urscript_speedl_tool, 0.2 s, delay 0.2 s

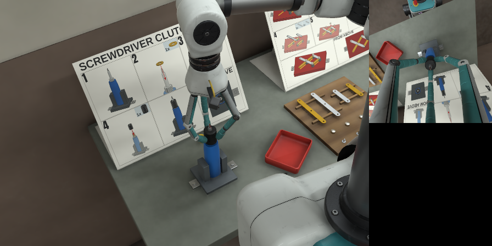R -7 658 601, 0 100 0, -94 0 35, 24, tips 0 -18 199, 16 8 199, -15 9 200. Camera 816, -7 71 70, 100 10 0

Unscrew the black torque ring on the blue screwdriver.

speedl(in_tool([-0.002, -0.004, -0.001, 0.03, -0.01, -0.01]), a=5)
rq_move(216)
set_thumb([0.000, -0.015, 0.002])
set_index([0.013, 0.008, 0.003])
set_middle([-0.014, 0.007, 0.003])
